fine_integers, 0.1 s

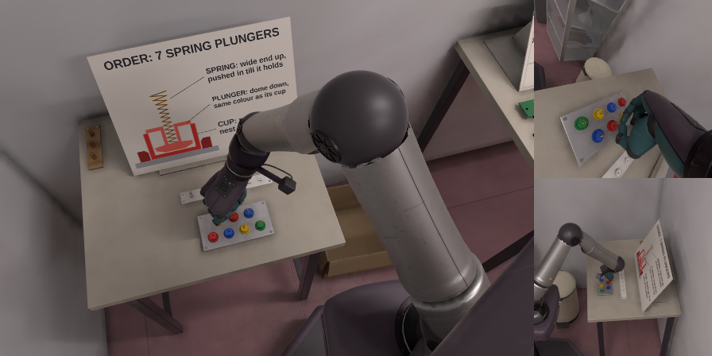R 369 335 40, 13 0 -99, -65 76 -9, 0, tips 17 38 107, 19 52 108, 6 44 71, -10 40 63, -21 40 57. Base. Camera -7 271 898, 47 -3 -88, -10 -100 -2
36882,33475,4045,-10486,28268,-710,0,1719,3766,10664,1894,5231,10839,622,4359,7065,-997,4009,6302,-2106,3956,5714,0,0,0

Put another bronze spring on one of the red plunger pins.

36810,33405,3663,-10486,28269,-709,0,1730,3905,10582,1884,5088,10762,613,4354,7049,-1006,4019,6320,-2067,3956,5770,-22,-18,0
